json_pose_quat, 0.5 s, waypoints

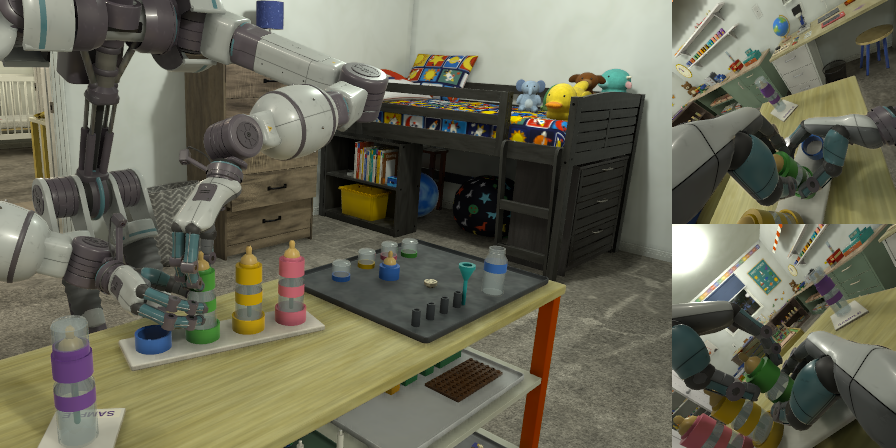R 590 -144 75, 64 73 -25, 75 -66 0, 42, tips 21 26 153, 29 89 154, 6 89 154. L 589 -142 130, 1 1 -100, -50 87 1, 38, tips 22 -28 153, 30 -86 154, 5 -88 154. Base. Camera 1442 -705 509, -66 70 -27, 72 69 4
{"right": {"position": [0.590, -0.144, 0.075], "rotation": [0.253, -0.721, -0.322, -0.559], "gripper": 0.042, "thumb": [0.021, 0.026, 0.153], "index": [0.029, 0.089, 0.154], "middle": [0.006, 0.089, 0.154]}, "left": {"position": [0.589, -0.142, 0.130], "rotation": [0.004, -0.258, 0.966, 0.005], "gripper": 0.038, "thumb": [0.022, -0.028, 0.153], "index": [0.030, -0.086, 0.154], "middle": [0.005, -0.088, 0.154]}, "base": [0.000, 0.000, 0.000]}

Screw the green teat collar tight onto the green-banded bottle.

{"right": {"position": [0.591, -0.145, 0.075], "rotation": [0.254, -0.720, -0.322, -0.559], "gripper": 0.028, "thumb": [0.023, 0.062, 0.142], "index": [0.029, 0.066, 0.148], "middle": [0.006, 0.076, 0.150]}, "left": {"position": [0.589, -0.139, 0.132], "rotation": [0.000, 0.048, 0.999, 0.001], "gripper": 0.023, "thumb": [0.025, -0.063, 0.142], "index": [0.029, -0.063, 0.147], "middle": [0.006, -0.074, 0.150]}}
